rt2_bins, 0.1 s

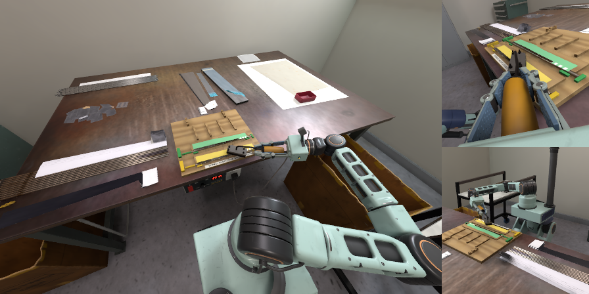R 327 -173 862, 41 88 -26, 91 -40 8, 30. Base. Head -18 50. Camera -7 111 1368, 61 -20 -77, -31 -95 0

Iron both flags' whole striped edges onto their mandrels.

0 128 128 128 128 128 128 255 128 128 128 128 128
